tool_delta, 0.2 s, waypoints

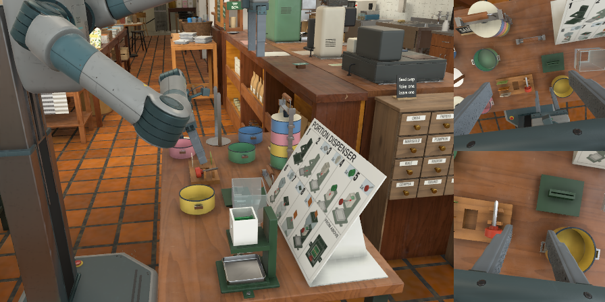R -90 495 1202, 30 95 4, 14 0 -99, 56. L 87 166 1265, 0 100 0, 13 0 -99, 128. Base. Camera 624, -1 37 93, 100 2 0

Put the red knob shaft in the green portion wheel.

R487435513500506500500 L500500500500500500500 B500500500
